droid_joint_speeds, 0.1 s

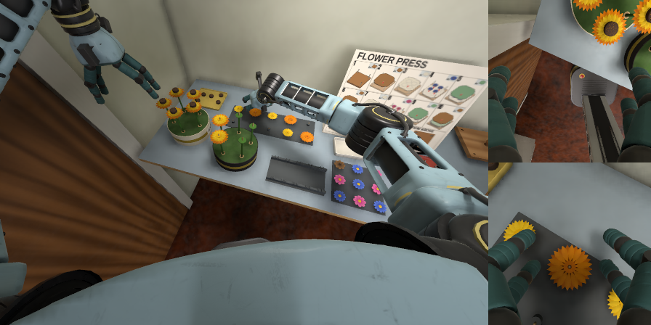R joints 70 27 -82 66 -132 50 -47, 705 -145 54, 63 8 -77, 13 -99 0, 66, tips 19 -41 131, 19 41 131, -19 41 131, -19 -41 131. L joints 92 39 -66 80 -93 115 -50, 530 233 280, 0 0 -100, 0 -100 0, 112, tips 19 66 131, 19 -66 131, -19 -66 131, -19 66 131. Torso joints 666. Base. Camera 121 -9 550, 50 -7 -86, -14 -99 0

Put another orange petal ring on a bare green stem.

[-0.06, -0.03, -0.02, -0.06, -0.05, -0.07, 0.02, 0.41, 0.000, 0.000, 0.000, 0.000, 0.000, 0.000, 0.000, 0.000, 0.000, 0.000, 0.000, 0.000, 0.00, 0.00, 0.00, 0.00, 0.00, 0.00, 0.00, 0.00, 0.000, 0.000, 0.000, 0.000, 0.000, 0.000, 0.000, 0.000, 0.000, 0.000, 0.000, 0.000, 0.000, 0.000, 0.000, 0.00]
